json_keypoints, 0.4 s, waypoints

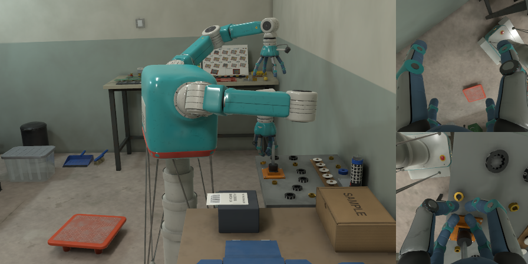R 322 -135 52, 0 0 -100, 65 -76 0, 17, tips 0 -15 121, 15 0 120, 0 15 120, -15 0 120. L 489 275 296, 0 0 -100, 0 -100 0, 126, tips 0 73 123, 73 0 123, 0 -73 123, -73 0 123. Base. Camera -206 -1588 583, 18 95 -28, 98 -19 -4
{"right": {"points": [321.2, -134.3, 171.7, 309.8, -120.4, 51.7, 333.7, -148.7, 51.8], "thumb": [0.0, -15.4, 120.5], "index": [15.0, 0.0, 119.8], "middle": [0.0, 15.0, 119.9], "ring": [-15.0, 0.0, 119.9]}, "left": {"points": [489.0, 275.2, 416.0, 489.0, 202.0, 296.1, 488.8, 348.1, 295.9], "thumb": [0.0, 72.7, 123.1], "index": [72.8, 0.0, 123.1], "middle": [0.0, -72.8, 123.1], "ring": [-72.8, 0.0, 123.1]}, "base": [0.0, 0.0, 0.000]}

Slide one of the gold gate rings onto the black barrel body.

{"right": {"points": [322.6, -133.7, 285.1, 303.2, -111.5, 165.0, 341.7, -157.0, 165.1], "thumb": [0.0, -27.1, 122.9], "index": [27.1, 0.0, 123.0], "middle": [0.0, 27.0, 123.1], "ring": [-27.0, 0.0, 123.1]}, "left": {"points": [489.1, 275.1, 415.6, 489.1, 201.8, 295.7, 488.9, 347.9, 295.5]}}
